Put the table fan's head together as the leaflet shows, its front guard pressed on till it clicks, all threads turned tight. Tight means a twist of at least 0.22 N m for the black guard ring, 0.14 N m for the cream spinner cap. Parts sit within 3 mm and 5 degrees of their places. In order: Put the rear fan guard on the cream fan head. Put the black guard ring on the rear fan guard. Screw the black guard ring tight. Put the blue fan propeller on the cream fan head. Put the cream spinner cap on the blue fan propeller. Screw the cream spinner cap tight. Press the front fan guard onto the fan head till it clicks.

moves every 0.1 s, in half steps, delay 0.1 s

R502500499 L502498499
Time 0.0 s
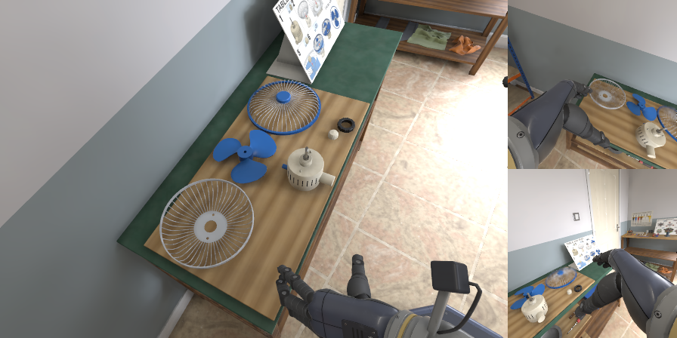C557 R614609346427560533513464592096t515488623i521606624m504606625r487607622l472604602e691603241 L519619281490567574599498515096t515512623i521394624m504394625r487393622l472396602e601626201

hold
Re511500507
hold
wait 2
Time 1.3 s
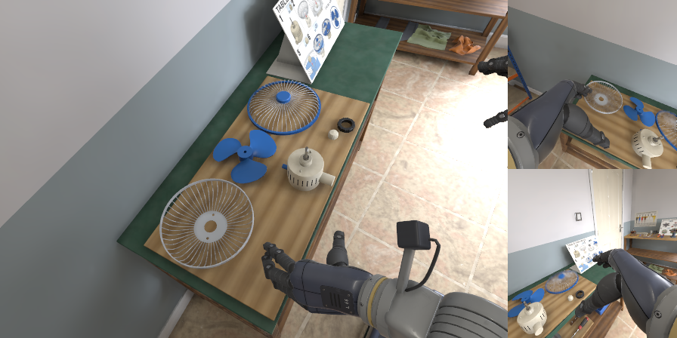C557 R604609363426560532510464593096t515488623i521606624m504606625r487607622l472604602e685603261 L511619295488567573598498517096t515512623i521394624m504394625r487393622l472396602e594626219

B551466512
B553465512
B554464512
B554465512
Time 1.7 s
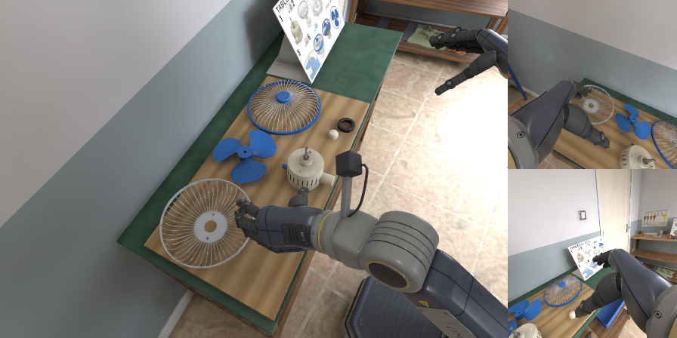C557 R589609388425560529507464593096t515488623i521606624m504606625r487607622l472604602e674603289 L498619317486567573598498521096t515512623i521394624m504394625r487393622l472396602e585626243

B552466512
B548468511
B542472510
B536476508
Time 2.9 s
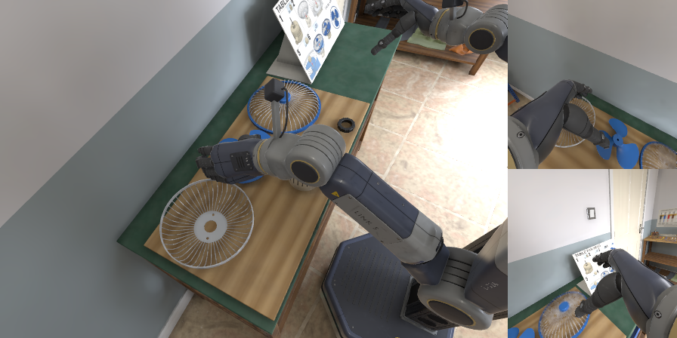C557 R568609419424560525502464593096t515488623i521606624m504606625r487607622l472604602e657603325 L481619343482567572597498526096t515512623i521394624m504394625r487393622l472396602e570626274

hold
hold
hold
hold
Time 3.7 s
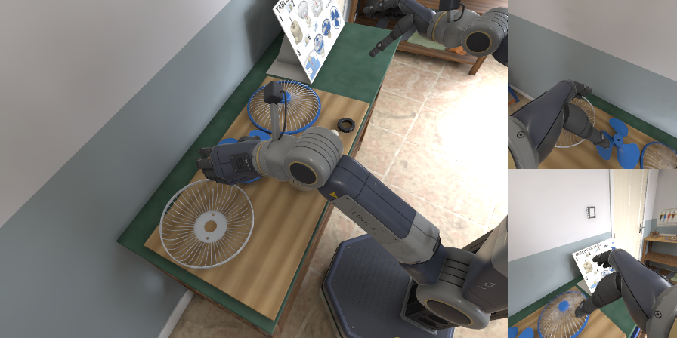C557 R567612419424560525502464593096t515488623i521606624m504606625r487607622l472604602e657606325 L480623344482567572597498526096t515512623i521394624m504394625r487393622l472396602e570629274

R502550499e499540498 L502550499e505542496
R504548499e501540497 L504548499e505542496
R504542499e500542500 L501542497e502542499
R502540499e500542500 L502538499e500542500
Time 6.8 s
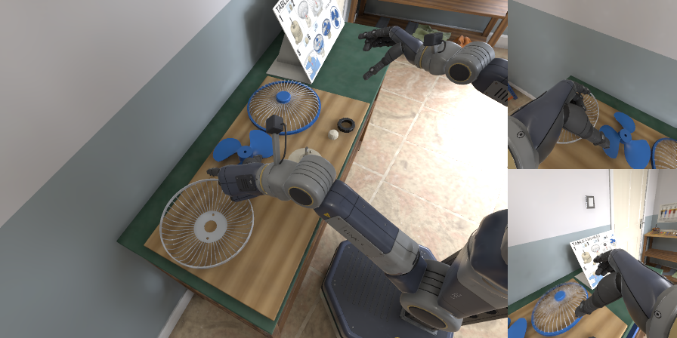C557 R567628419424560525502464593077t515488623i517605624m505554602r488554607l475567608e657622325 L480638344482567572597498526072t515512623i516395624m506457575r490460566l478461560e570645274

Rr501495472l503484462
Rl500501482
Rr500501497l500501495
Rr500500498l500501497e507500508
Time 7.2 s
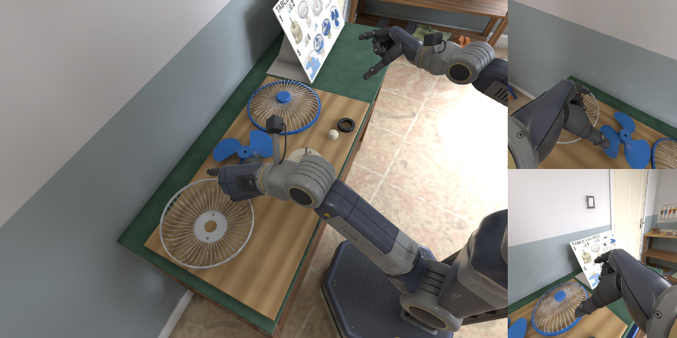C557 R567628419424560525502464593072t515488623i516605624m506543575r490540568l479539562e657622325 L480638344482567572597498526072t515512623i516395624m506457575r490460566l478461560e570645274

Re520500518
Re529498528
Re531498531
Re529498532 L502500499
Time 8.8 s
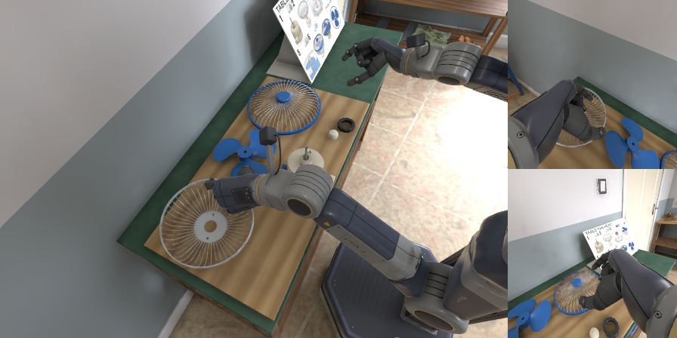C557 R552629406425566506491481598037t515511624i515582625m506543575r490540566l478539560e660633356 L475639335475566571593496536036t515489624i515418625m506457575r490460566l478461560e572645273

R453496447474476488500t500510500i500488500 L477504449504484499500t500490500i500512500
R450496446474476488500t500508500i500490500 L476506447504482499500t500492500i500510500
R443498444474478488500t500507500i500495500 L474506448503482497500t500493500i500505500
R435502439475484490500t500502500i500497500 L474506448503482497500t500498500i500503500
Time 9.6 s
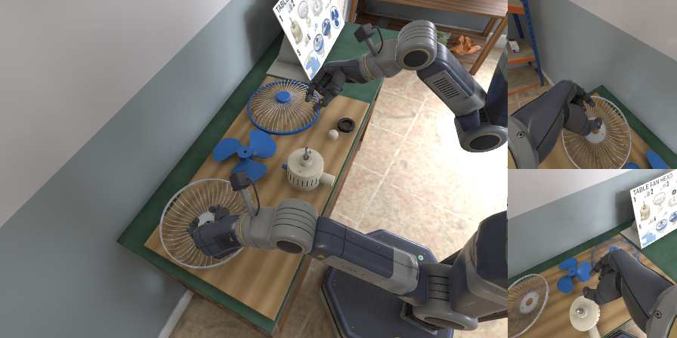C557 R524631379438570464467518593011t515528624i515564625m506543574r490540566l479539560e620645366 L463642312459563566580491559011t515472624i515436625m506457574r490460566l479461560e573645274

R420518444494514502500t499497501i499505501m500500501r500500501 L476508458504480499500t499503501i499495501m500500501r500500501
R419520447497516503500t499493502l500500501e440492488 L477512461504482499500t499507502l500500501
R419522449499518504500 L478516463504484499500
R419524449500520506500 L476526470502490499500
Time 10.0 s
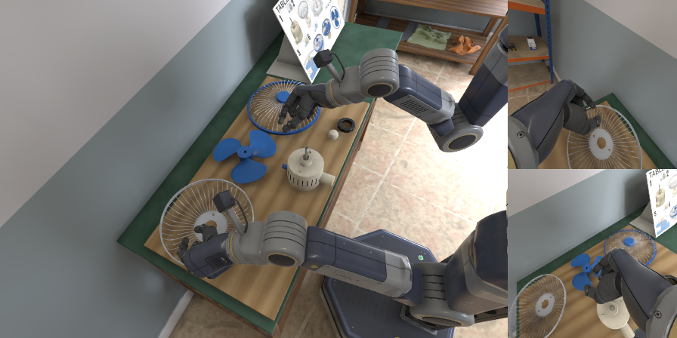C557 R506635367434568469477522595011t515528624i515565625m506543574r490540566l478539559e606643364 L457645302451561562571487569011t515472624i515435625m506457574r490460566l478461559e571645275

R419528453501522508500 L472534476502494499500
R419536459501522508500 L473540484500496500500
R422546467501522508500 L476544494500496500500
R428558477505520509500 L480546503
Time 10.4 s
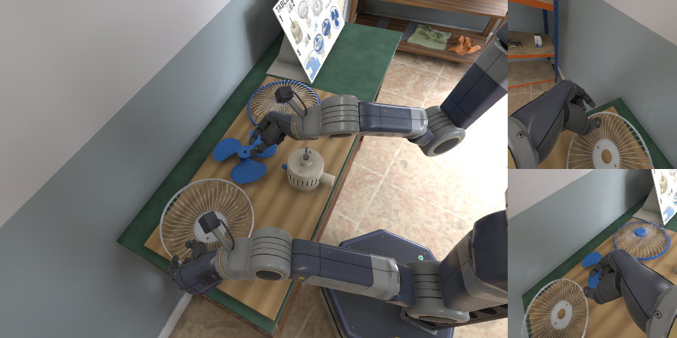C557 R486643358426565481492520598012t515527625i515566625m506543574r490540566l479539559e593638359 L450653298448561560568486572012t515473625i515434625m506457574r490460566l479461559e569645276

R436568487507518508500 L481544507
R447574500507514508500 L486538507
R458572509506510504500 L489528506
R474558511503506501500 L493520505
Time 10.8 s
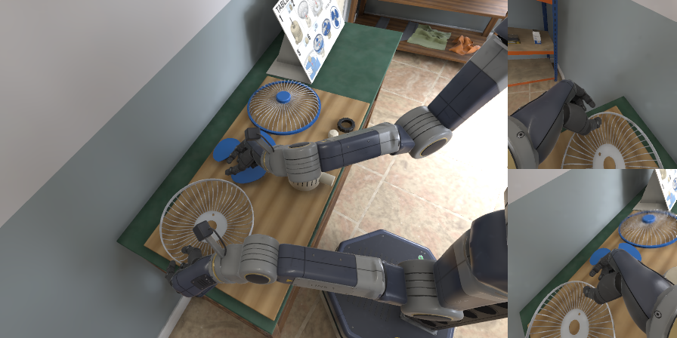C557 R472658356421561493503515599012t515527625i515566625m506543574r490540566l479539559e584633356 L446663299448561560567486573013t515473625i515434625m506457574r490460566l479461559e567644276

R487538511 L497514503
R496518508
R501504504
hold
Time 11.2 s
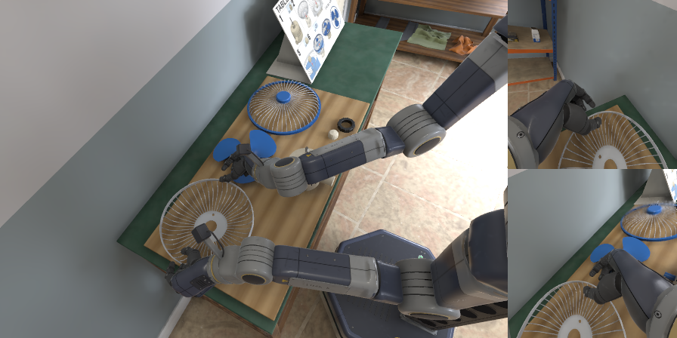C557 R469665357421561495505514599012t515527625i515566625m506543574r490540566l479539559e582632356 L445665299448561560567486573013t515473625i515434625m506457574r490460566l479461559e567644277

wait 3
R504498501
L505496502
R504498501
hold
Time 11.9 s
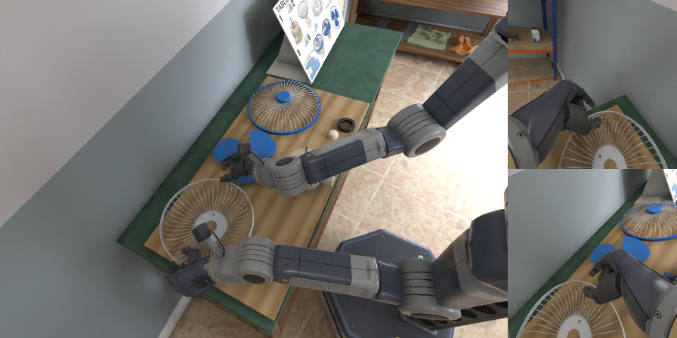C557 R469665357421561495505514599012t515527625i515566625m506543574r490540566l479539559e582632356 L445665299448561560567486573013t515473625i515434625m506457574r490460566l479461559e567644276

hold
R503500501 L502500499
R503512501 L502514499
R503528501 L501528502
R503538501501500502500 L501538502
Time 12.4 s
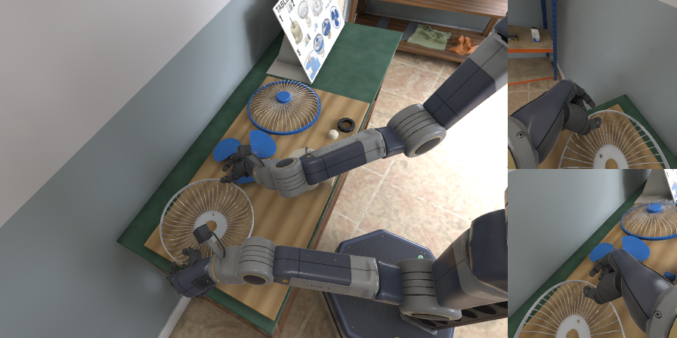C557 R469668357421561495505514599012t515527625i515566625m506543574r490540566l479539559e582632356 L445669299448561560567486573013t515473625i515434625m506457574r490460566l479461559e567644276

R501538504 L501540502
R503532503 L502532499
R503520501 L502520499
R502510499 L503510501
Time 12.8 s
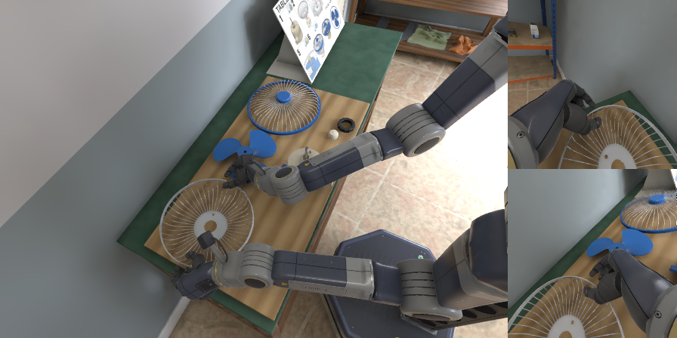C557 R469676358421561495505514599012t515527625i515566625m506543574r490540566l479539559e581632356 L445676299448561560567486573013t515473625i515434625m506457574r490460566l479461559e568644276

L503502501
hold
R504498501
hold
Rt500505500i500496500 Lt500495500i500504500
Rt500506500 Lt500494500
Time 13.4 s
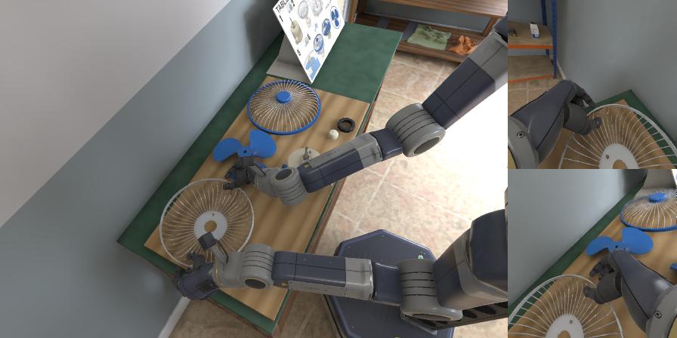C557 R469676357421561495504514599012t515528625i515566625m506543574r490540566l479539559e581632356 L445677300448561560567486573012t515472625i515435625m506457574r490460566l479461559e568644276

Rt500506500i500495500 Lt500494500i500505500
Rt500505500i500495500 Lt500495500i500505500
Rt500505500i500495500 Lt500495500i500505500
Rt500505500i501495500 Lt500495500i501505500
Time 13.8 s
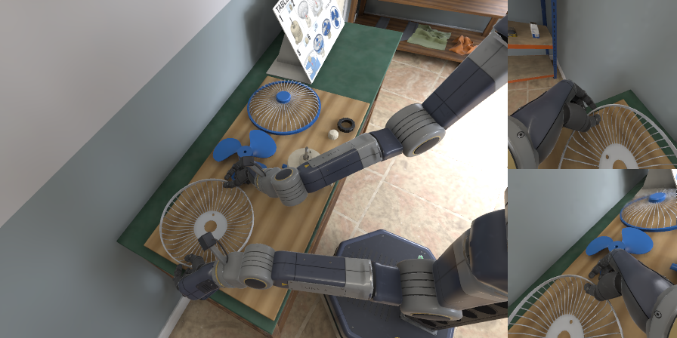C557 R469676357421561495504514599001t515535625i516559626m506543574r490540566l479539559e581632356 L445676300448561560567486573002t515465625i516440626m506457574r490460566l479461559e568644276

Rt500505500i501495500 Lt500495500i500501500
Rt500505500i501495500 Lt500495500
Rt500505500i500495500 Lt500495500
Rt501505498i501495498 Lt500494498i501508498r500500499
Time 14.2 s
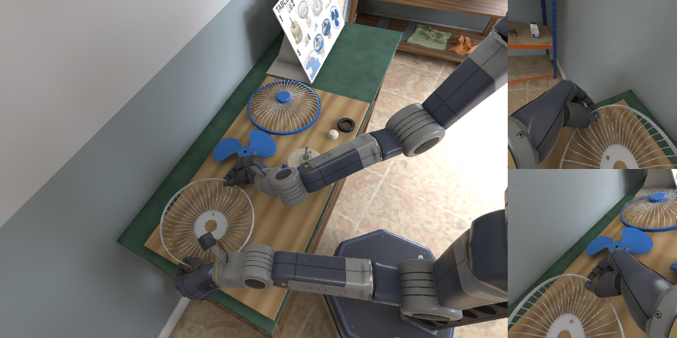C557 R469676357421561495504514599000t515539625i516556626m506543574r490540566l479539559e581632356 L445676300448561560567486573000t515460625i516441626m506457574r490460566l479461559e568644276

Rt501513495i502487495m500500497r500500498l500500498 Lt502487495i503516495m500500497r500500497l500500498
Rt502520491i504480491r500500497l501500497 Lt502481491i504523491l501500497
Rt502521490i504480490m500500497 Lt502480491m500500497r500500497
Rt502521491i504479490m500500497r500500497l501501497 Lt502479491i503521491m500500497r500500497l501499497
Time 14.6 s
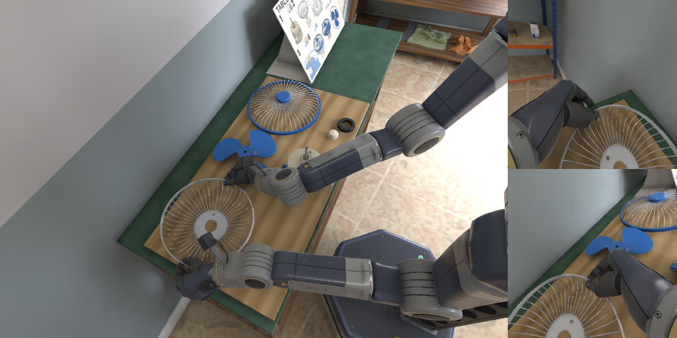C557 R469676358421561495505514599000t515541624i516554625m506543571r490540563l479539557e581632356 L445677299448561559567486573000t516459624i518445625m506457571r490460563l479461557e568644276

Rm500500497r500500497 Lm500500497r500500497
Rt502522491i504480491m500500497l500500498 Lm500500497r500500497l500500498
Rm500500497r500500497l500500498 Lm500500497r500500497l500500498
hold
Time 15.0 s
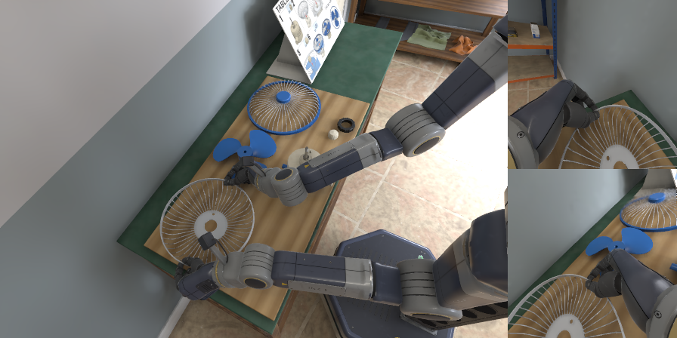C557 R469676358421561495505514599000t515541624i516553625m506543568r490540560l479540554e581632356 L445677299447561559567486573000t516459624i517445625m506457568r490460560l479460554e568644276

Rt502521491m500500497r500501497l500501498 Lm500500497r500499497l500499498
R508490504 L508488504
R518476508m500500497r500501498l500501498 L518474508m500500497l500499498
R531458514 L531458516
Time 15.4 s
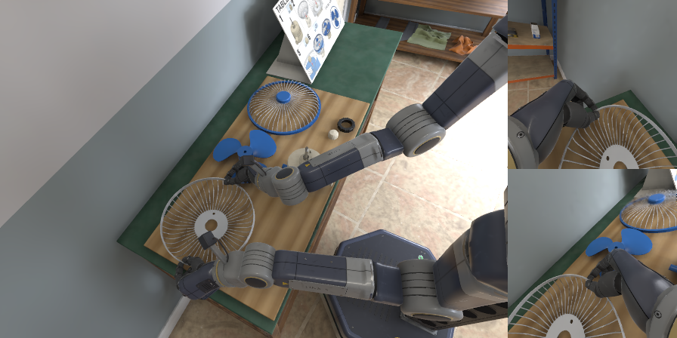C557 R470674358421561495505514599000t515541624i516554625m506544565r490541558l478541552e583633357 L446674300447561559567486573000t516459624i517445625m506456565r490459557l478459552e569645276

R542442521 L542442521m500499498r500499499l500499499
R548434525m500501499r500501499l500501499 L548432525
R548430527 L550430526
R548428527 L550428526r500498499
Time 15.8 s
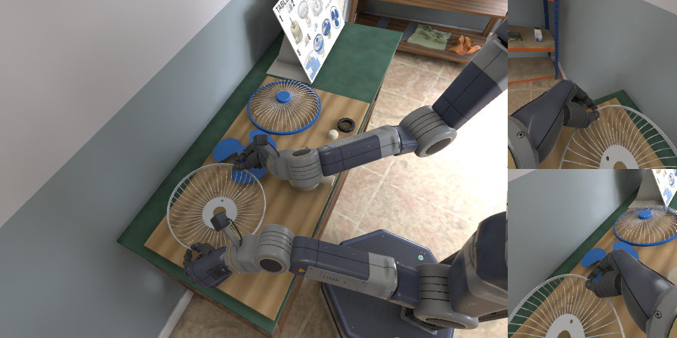C557 R480660363421561495505514599000t515541624i516553625m507544563r490542556l478542551e593639360 L456660305447561559567486573000t516459624i517445625m506455563r490458556l478458551e575644273

R549428525500498500500m500501499r499502499 L550428526
R550430526 L551430528
R553430528 L553430529
R557436528501502502500 L556436531500504500500
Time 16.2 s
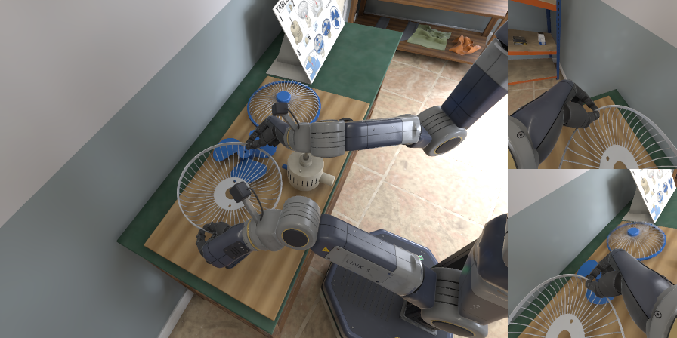C557 R491645369421561495504514599000t515541624i516554625m507545563r490543556l478542551e600641362 L467645311447561559566486574000t516459624i517445625m506455563r490457556l478458551e577644271

R564444530501504502500 L559444534500506500500
R574452528500506500500 L561452538500510500500
R585462529500512500500 L558462543500514500500
R591474528500516500500 L558474549502518499500
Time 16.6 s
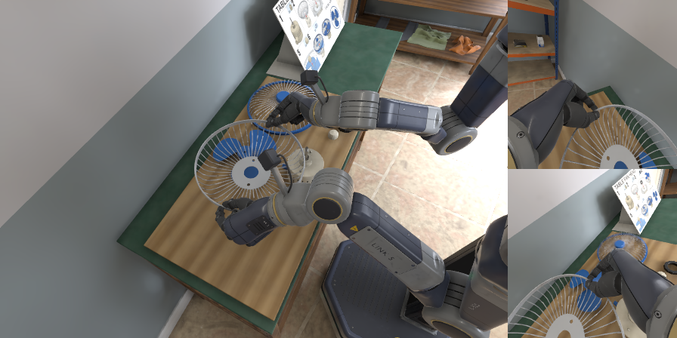C557 R507634376421561500510514599000t516541624i516553625m507545563r490543556l478542551e608643364 L480634319451561562571487569000t516459624i517445625m506455563r490457556l478458551e578644269

R597484526500520500500 L557484552502520499500
R601492525500522500500 L558492553500522500500
R601498525500520500500 L560496555500524500500
R596502524500520500500 L560500553502522499500
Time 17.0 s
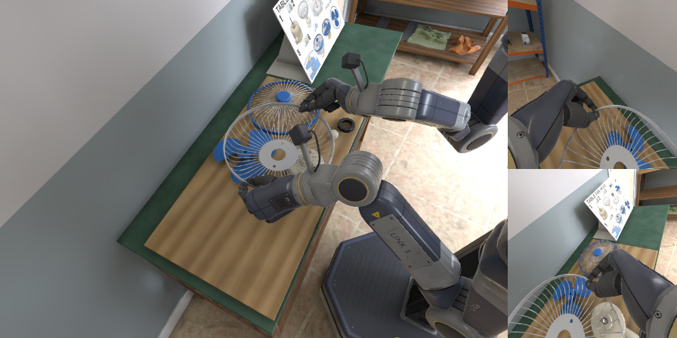C557 R529632382421561512525514596000t516541624i516554625m507545563r490543556l478542551e622645366 L493632331461561569581486557000t516458624i517445625m506455563r490457556l478458551e580644265

R590504520500520500500 L556504550502520499500
R574518516500516500500 L547518540500518500500
R548542510500512500500 L531540527500514500500
R527552505 L518550515502508499500
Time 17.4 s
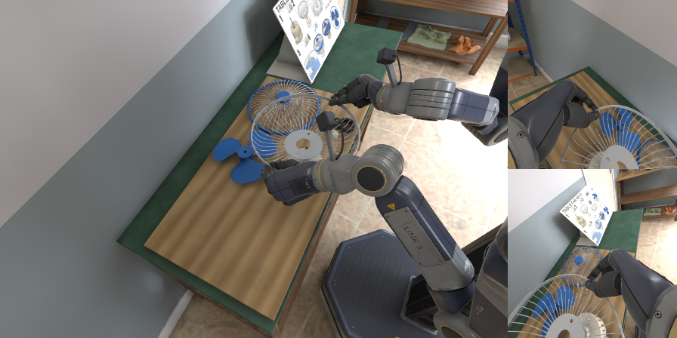C557 R545636387423561521537514592000t516541624i516554625m507545563r490543556l478542551e636643369 L503637340470561573587486547000t516458624i517445625m506455563r490457556l478458551e583643261

R511550500500502500500 L508546505
R504540499 L504538501
R501532497 L501532497
R501522497 L501522497
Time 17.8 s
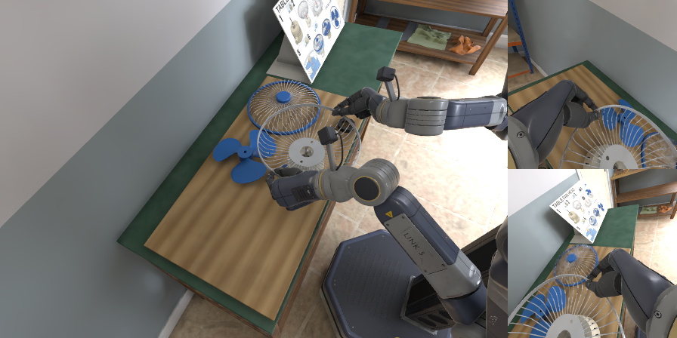C557 R546646387424561522538514592000t516541624i516554625m507545563r490543556l478542551e643641371 L503646341471561574588486546000t516458624i517445626m506455563r490457556l478458551e587641257

R501510497t501521491
hold
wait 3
R501498497
R499498496
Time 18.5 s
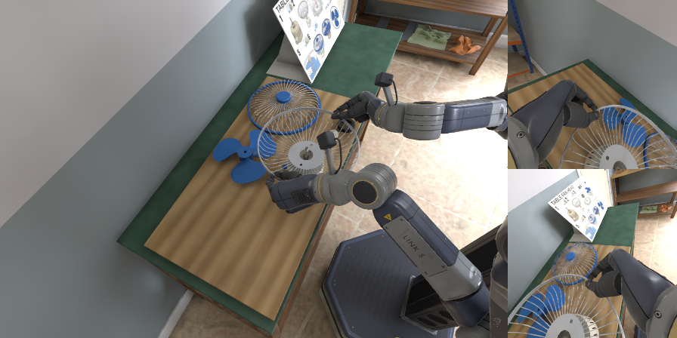C557 R546647387424561522538514592000t515541624i516554625m507545563r490543556l478542551e643641371 L503647341471561574588486546000t516458624i517445626m506455563r490457556l478458551e587641257

hold
L504500501500502500500
Lt502480491
hold
R501500497 L503502501
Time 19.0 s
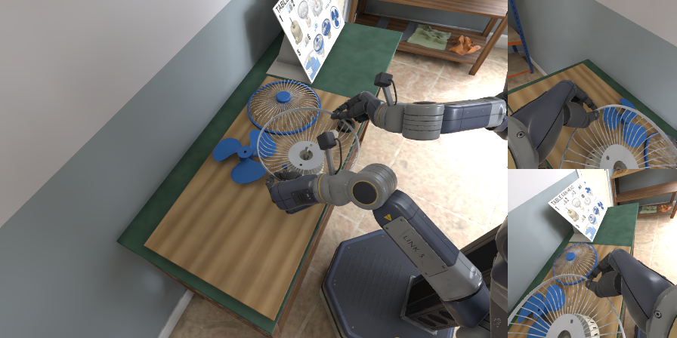C557 R546647387424561522538514592000t515541624i516554625m507545563r490543556l478542551e643641371 L503647340471561574588486546000t516458624i517445626m506455563r490457556l478458551e587641257

R501504497 L503506501
R501508497502500499500 L503508501
R501508497 L503510501
R501508497 L503510501502502499500
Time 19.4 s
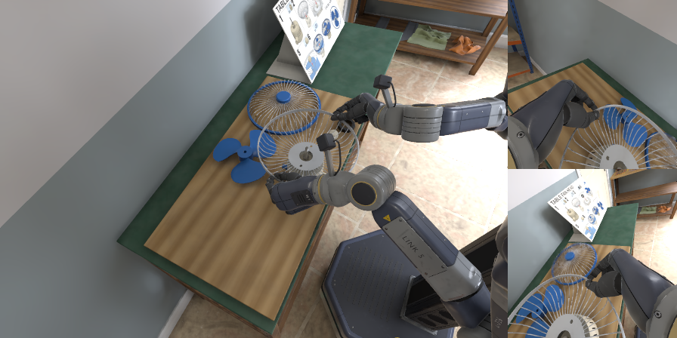C557 R546649387424561523538513591000t515541624i516554625m507545563r490543556l478542551e643641371 L503649341471561574588486546000t516458624i517445626m506455563r490457556l478458551e588641256

R501510497 L504510501
R501510497 L504510499
R501510497 L503510501t503481492
R501510497 L503510501
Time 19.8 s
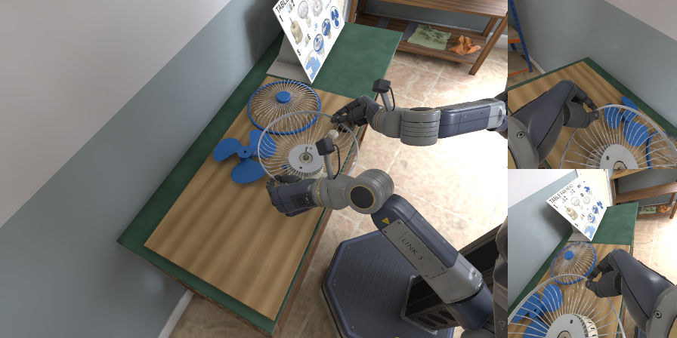C557 R546651387424561523538513591000t515541624i516554625m507545563r490543556l478542551e644641371 L503652341472560574588486545000t516458624i517445626m506455563r490457556l478458551e588640256

R501508497 L504510501
R501508497 L504510501
R501510497 L503508501
R501510497 L503508501
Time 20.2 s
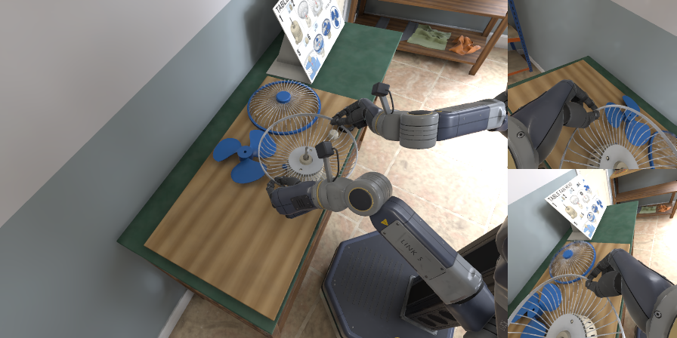C557 R546653387424561523538513591000t515541624i516554625m507545563r490543556l478542551e645641371 L503654341472560575588485545000t516458624i517445626m506455563r490457556l478458551e589640255

R499510498t500520491i504479490 L504510501
R499508498 L504508501
R501504497 L503504501t502481492i503522490
hold
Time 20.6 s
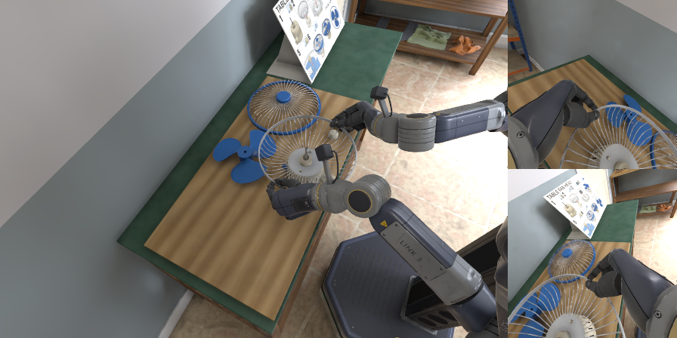C557 R546655387424561523538513591000t515541624i517554625m507545563r490543556l478542551e645641371 L503656340471560575588486545000t517458624i517445626m506455563r490457556l478458551e589640255

hold
hold
Rt500513496i502487495 L503500501499500498500t501488496i501514495
R499498498t500502499i500498499 L503498501t500498499i500502499
R499496498t500499500i500501500 L503496501t500501500i500499500
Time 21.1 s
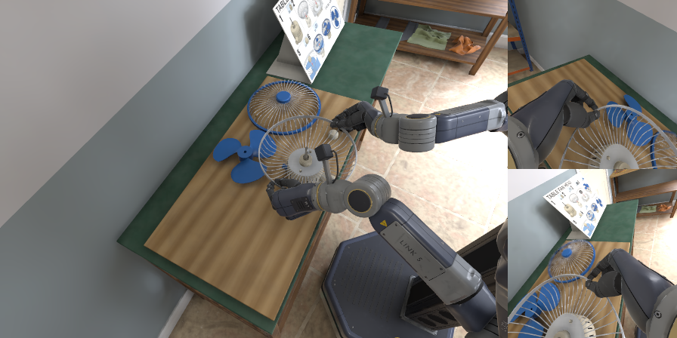C557 R546655387424561523538513592000t515540624i516554625m507545563r490543556l478542551e645641371 L503656340472561574588485546000t517459624i518444626m506455563r490457556l478458551e589640255

R500492500t500498500i500502500 L503492501t500502500i500498500
R502480499t500496500i500503500 L503478501t500504500i500497500
R503466501499498498500t500493500i500505499m500500502r500499501l500499501 L504462499t499507500i499495499m500500502r500501501l500501501
R502462506500496494500t500485500i499514499r500499502l501497503 L506454498496508501500t499510500i498492499m500501506r500501502l500500503
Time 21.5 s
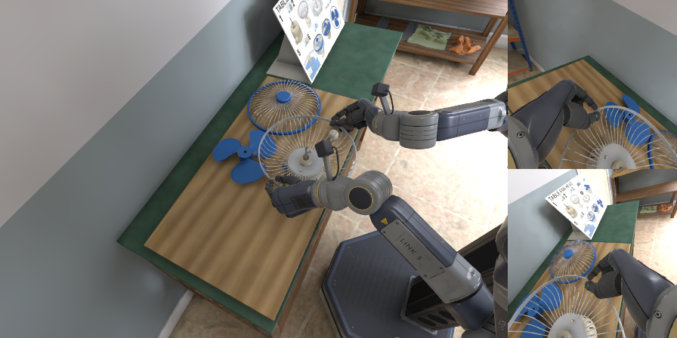C557 R546651387424561522537513592000t515536624i516558625m507545563r490543556l478542551e644641371 L504651341472561574588485545000t517463624i518440626m506455563r490457556l478458551e588640256

R502464512498492490500t500479500i499521500m500499505r500498506l500499504 L508456497490518502500i498494499m500502507r500502506l500501504
R497470516498486484500t500474500i499526500m500498508r500499504l501498504 L503468501485524501500t499506500i498497500m500501507r500501504l501503504
R494474519497484480500t500479500i500520500m500500506r500499507l501499505 L496478506485530501500m500500502r500501507l501502505
R492478520496484478500m500500506r500499505l500500503 L492480507485532499500m500500502r500501505l500500503
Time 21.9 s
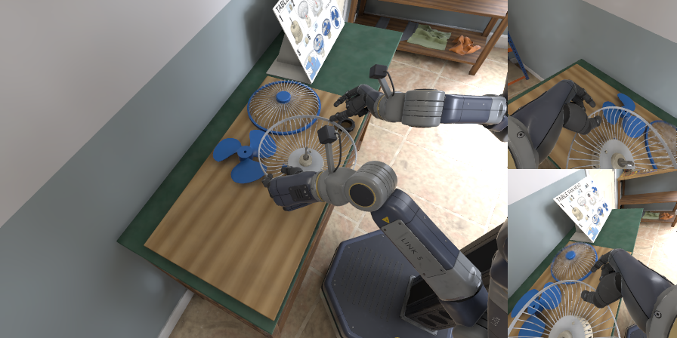C557 R545644390430570514530511595039t515510625i515585625m507544570r490541561l478539556e640642369 L504644341484567572595489530011t515471624i516434625m507457571r490459561l478461556e585642259

R492480520496484476500t500494500m500500504l500501503 L492480507482532498500m500500502l500499503
R490480521494482477500r500500502l500500502 L492480507482532498500l500500502
R490482521494482477500l501500501 L494480507482532498500m500500502r500500501
R490484521494482477500 L496482508484532497500m500499502
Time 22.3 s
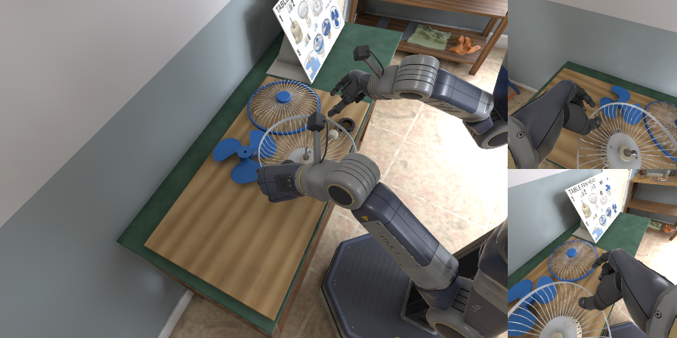C557 R544641394443582502519510598047t515504625i515589625m507544574r490540566l478539559e629644366 L503640343503577564599490508011t515472624i515434625m507457573r490460565l478461559e577644269

R492488520494480479500l501500501 L498482507484532497500
R494494519494480479500 L500482506485532495500
R495500521494480479500 L499484504487532494500
R497504520495478481500 L501486504488534496500
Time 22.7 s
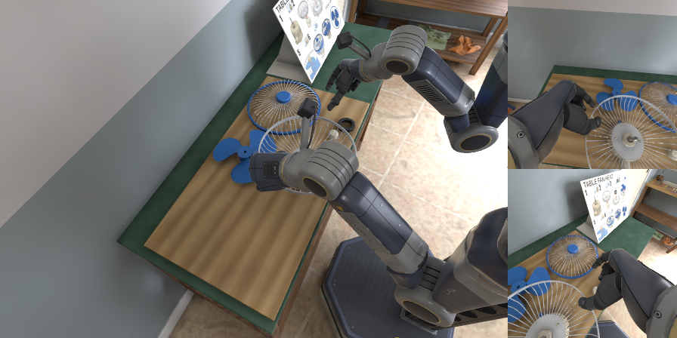C557 R542640398458590491506513599047t515504625i515589625m507544574r490541566l479539560e617644365 L503637344520583553598486485011t515472624i515434625m507456574r490460566l478461560e566644278

R499508515498476482500 L503488503490534495500
R503510514498476484500 L507490502492534495500
R507514512499474485500 L510494498496536495500
R511522513502474487500 L515498495501536497500
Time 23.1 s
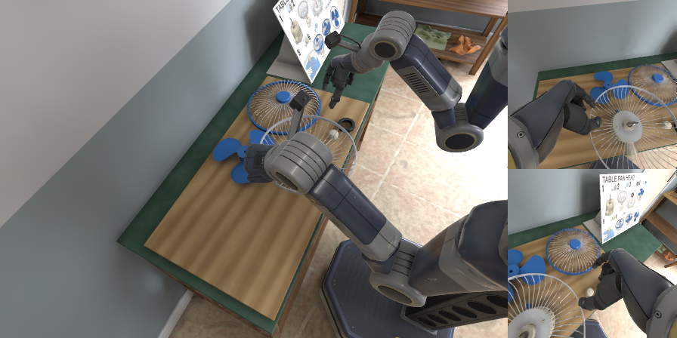C557 R543643401473595482489516598047t515504625i515589625m507544574r490541566l479539560e613644366 L505635344536584540590481460011t515472624i515434625m507456574r490460566l478461560e557642284

R518530515504474488500 L518504491506534498500
R526534514507472491500 L523510487511532500500
R533538514511472494500 L530516483515532501500
R536544512512474498500 L534518481518530504500
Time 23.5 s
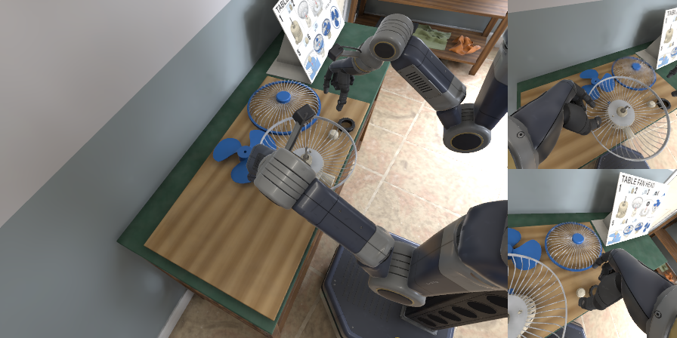C557 R548650405485597483470512594047t515504625i515589625m507544574r490541566l479539560e622645364 L510637341546582535576485437011t515472624i515434625m507456574r490460566l478461560e559643282

R538548512512474498500 L534522481522528507500
R539548513514474497500 L535524479522526509500
R539548513516476498500 L535524479523524511500
R538550512516476496500 L535522479522526513500
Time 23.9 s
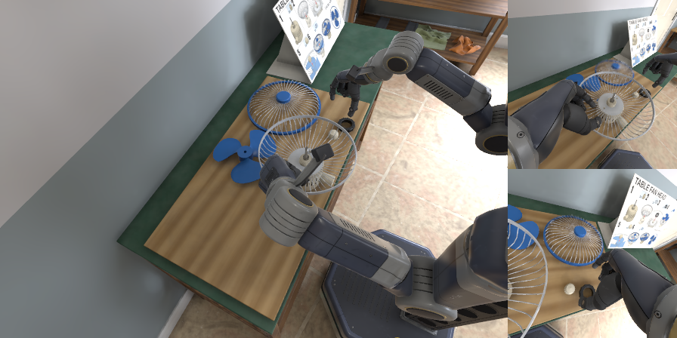C557 R557661408490599490451504587047t515504625i515589625m507544574r490541566l479539560e640642360 L518642337548579539562502421011t515472624i515434625m507456574r490460566l478461560e570645275

R534548511514476493500e561482493 L535522479520526514500
R526540512512478491500 L530518483515528512500
R518532508510480492500 L524512489508528510500
R511522507506486493500 L517506494503522508500
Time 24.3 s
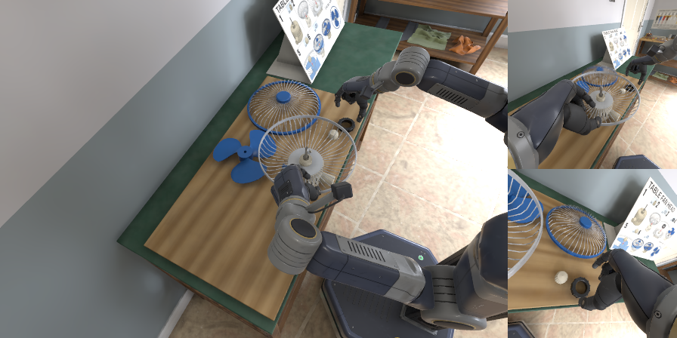C557 R563671411497600498437499578047t515504625i515589625m507544574r490541566l479539560e649639359 L524646334548579538543516411011t515472624i515434625m507456574r490460566l478461560e575644273

R503512503504490492500 L509502497499516504500
L506498498499508503500
R502500499
hold
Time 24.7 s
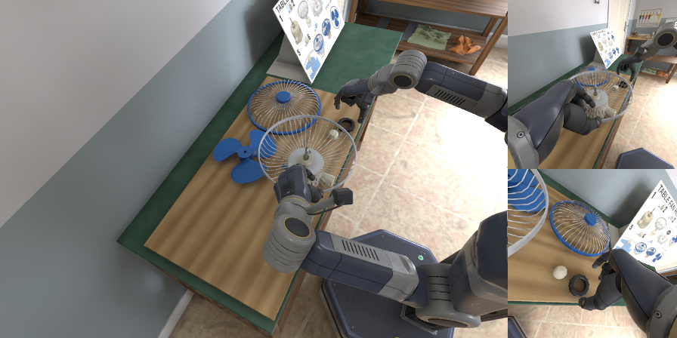C557 R563673412501600500434501575047t515504625i515589625m507544574r490541566l479539560e649639359 L525646333549580535536517408011t515472624i515434625m507456574r490460566l478461560e574645274

hold
hold
hold
L499500498
hold
